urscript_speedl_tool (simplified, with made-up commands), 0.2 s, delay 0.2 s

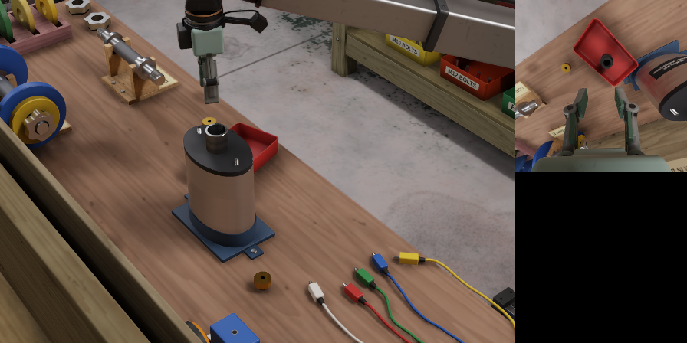R -104 839 1280, 0 100 -1, 19 -1 -98, 46. Camera 1011, -1 63 78, 100 2 0

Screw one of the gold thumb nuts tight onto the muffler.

speedl(in_tool([-0.016, -0.151, 0.149, 0.00, -0.02, 0.44]), a=5)
rq_move(134)
